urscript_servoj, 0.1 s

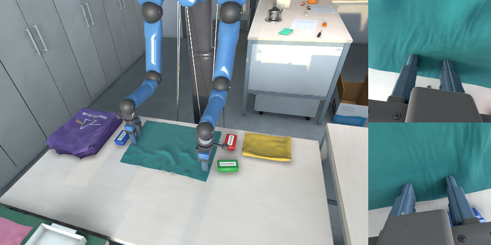R joints -1 13 86 0 -99 -89, 514 -213 814, 0 -1 -100, 100 -1 0, 45. L joints 0 29 62 0 -91 -89, 603 217 814, 0 0 -100, -100 -1 0, 34. Torso joints 704. Base. Camera 1346 436 1713, -72 -30 -63, -32 94 -8
servoj([-0.0092, 0.2218, 1.5092, -0.0061, -1.7342, -1.5549]) # right
rq_move(133) # right
servoj([0.0008, 0.5041, 1.0831, -0.0021, -1.5923, -1.5582]) # left
rq_move(162) # left
set_torso([0.704])
set_base([0.000, 0.000, 0.0000])

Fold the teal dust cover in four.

servoj([-0.0100, 0.2404, 1.4728, -0.0050, -1.7170, -1.5533]) # right
servoj([0.0076, 0.5445, 1.0055, -0.0019, -1.5564, -1.5768]) # left
set_base([0.000, 0.000, -0.0002])
